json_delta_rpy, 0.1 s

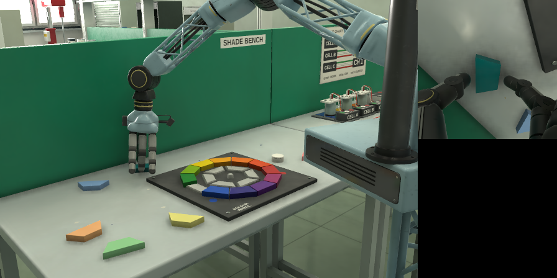R 719 493 19, 0 11 -99, -98 21 3, 56, tips 0 -41 176, 30 125 157, 0 39 178, -30 125 157. Base. Camera -628 779 496, 89 -35 -29, -37 -93 -3

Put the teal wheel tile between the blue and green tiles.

{"arm": {"position": {"x": 0.6, "y": 0.4, "z": -0.7}}}
